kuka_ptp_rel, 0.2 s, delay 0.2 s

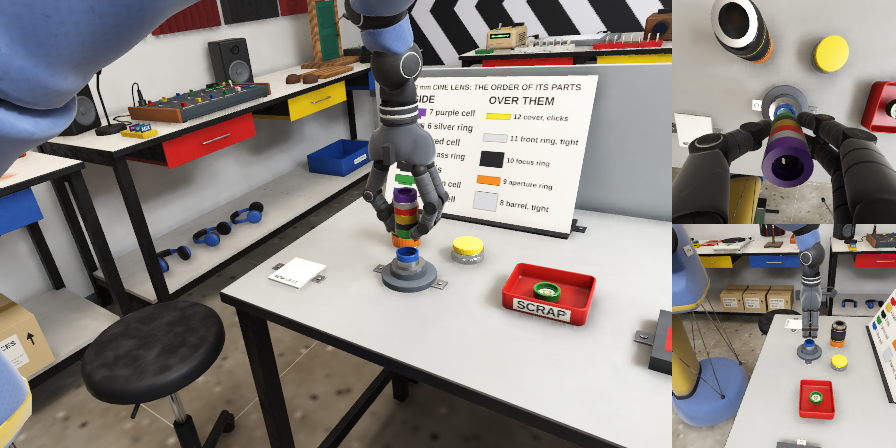R joints -35 124 22 117 -62 16 -119, 629 -500 110, 0 1 -100, -23 -97 -1, 29, tips 0 -26 176, 15 26 178, -15 25 178. Torso joints 563. Camera -86 -674 468, 83 35 -43, 34 -93 -12

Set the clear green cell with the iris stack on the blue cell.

PTP_REL {A1 -1.03, A2 0.02, A3 -0.08, A4 -0.05, A5 0.80, A6 -0.74, A7 0.15}
GRIP(14.0)
